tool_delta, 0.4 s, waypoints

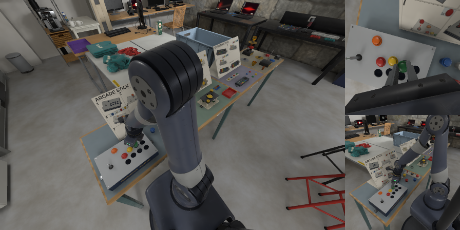R -214 610 321, -28 96 9, 29 0 96, 23. Camera 711, 0 77 64, 100 0 0

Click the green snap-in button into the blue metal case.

R499501502500500500493
